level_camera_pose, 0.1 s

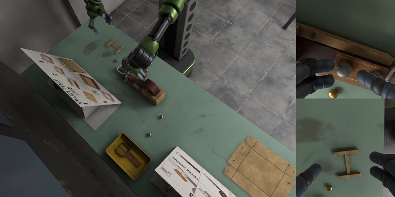R -296 775 755, 1 100 2, 69 -2 73, 69, tips 0 -43 145, 12 42 146, -12 42 146. L -121 861 478, 3 100 0, -88 3 47, 27, tips 0 22 129, 12 -22 131, -12 -21 131. Base. Camera 903, -6 92 38, 100 6 0
R426694439501600502569498573069t500500500i500500500m500500500 L470715369503600500412503547027t500500500i500500500m500500500 B500500500

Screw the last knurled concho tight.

L470717369501600500401501485025t500498501i500503500m500503500
